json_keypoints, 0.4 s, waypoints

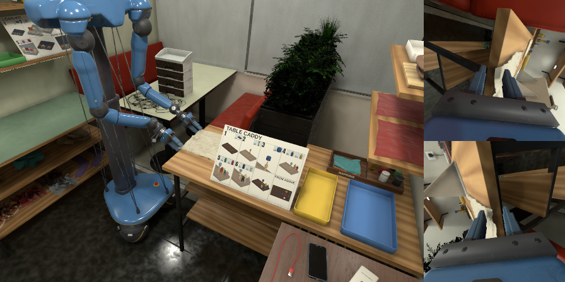R 448 -2 4, 87 -3 -50, -50 1 -87, 38. L 456 228 5, 86 -2 -50, 50 -1 87, 38. Base. Camera 1191 -1048 915, -37 74 -56, 89 46 2
{"right": {"points": [344.2, 0.9, 63.5, 462.8, -2.4, 29.2, 434.0, -1.8, -21.2]}, "left": {"points": [352.7, 230.3, 64.8, 471.0, 227.2, 29.7, 441.9, 228.0, -20.4]}, "base": [0.0, 0.0, 0.000]}

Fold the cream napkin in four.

{"right": {"points": [348.1, 0.8, 68.2, 457.2, -2.4, 17.4, 447.3, -2.2, 0.0]}, "left": {"points": [359.1, 229.8, 72.1, 467.9, 227.0, 20.6, 457.9, 227.3, 3.3]}}
